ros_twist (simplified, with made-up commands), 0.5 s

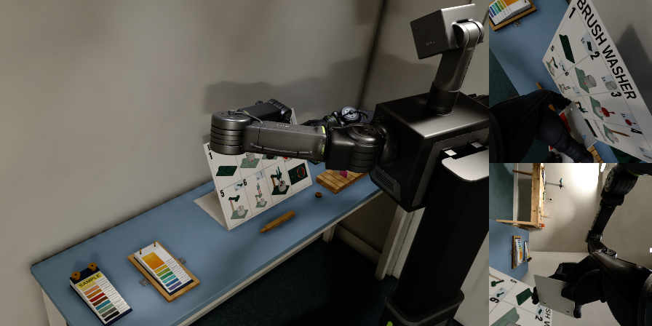R 447 115 288, 47 75 -46, -60 65 46, 0, tips 12 33 105, 20 45 105, 6 43 105, -9 36 47, -18 36 43. L 484 151 270, 47 -74 -49, 12 -49 86, 77, tips 13 6 105, 20 -85 105, 5 -83 105, -8 -34 51, -18 -33 46. Base. Camera -639 964 1157, 69 -43 -58, -48 -88 8

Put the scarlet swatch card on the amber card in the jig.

right_twist: {linear: {x: 0.000, y: 0.000, z: 0.000}, angular: {x: 0.00, y: 0.00, z: 0.00}}
right_gripper: {position: 0.010}
right_thumb: {thumb_x: 0.000, thumb_y: -0.037, thumb_z: 0.008}
right_index: {index_x: 0.002, index_y: 0.021, index_z: 0.003}
right_middle: {middle_x: 0.002, middle_y: 0.029, middle_z: 0.007}
right_ring: {ring_x: 0.000, ring_y: -0.002, ring_z: 0.003}
right_little: {little_x: -0.001, little_y: -0.002, little_z: 0.002}
left_twist: {linear: {x: 0.000, y: 0.000, z: 0.000}, angular: {x: 0.00, y: 0.00, z: 0.00}}
left_gripper: {position: 0.062}
left_thumb: {thumb_x: 0.000, thumb_y: 0.000, thumb_z: 0.000}
left_index: {index_x: 0.000, index_y: 0.000, index_z: 0.000}
left_middle: {middle_x: 0.000, middle_y: 0.002, middle_z: 0.000}
left_ring: {ring_x: -0.001, ring_y: -0.002, ring_z: -0.003}
left_little: {little_x: 0.000, little_y: -0.002, little_z: -0.004}
cmd_vel: {linear: {x: 0.000, y: 0.000}, angular: {z: 0.000}}
